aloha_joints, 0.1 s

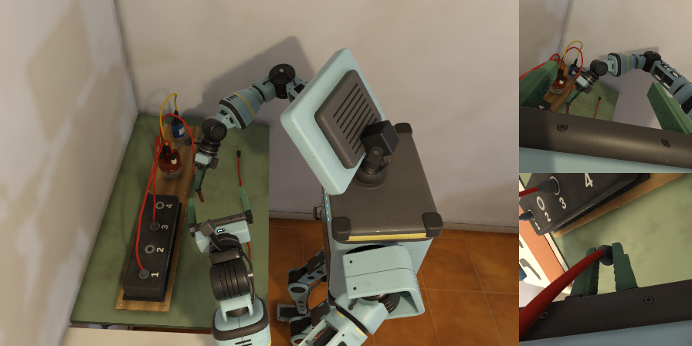R joints 103 58 -109 101 112 -39 44, 504 -220 161, 24 58 -78, -18 -76 -62, 18. L joints 71 45 -24 121 -71 53 0, 406 99 534, 21 -97 -7, -96 -22 20, 110. Torso joints 501. Base. Camera 359 615 1266, -5 -63 -77, -100 -2 9
[1.247, 0.778, -0.423, 2.110, -1.247, 0.922, 0.000, 1.00, 1.798, 1.007, -1.903, 1.754, 1.952, -0.677, 0.766, 0.16, 0.501, 0.000, 0.000, 0.000]

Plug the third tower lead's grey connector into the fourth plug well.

[1.249, 0.778, -0.422, 2.110, -1.247, 0.922, 0.001, 1.00, 1.871, 0.943, -1.975, 1.784, 1.664, -0.592, 0.861, 0.00, 0.500, 0.000, 0.000, 0.000]
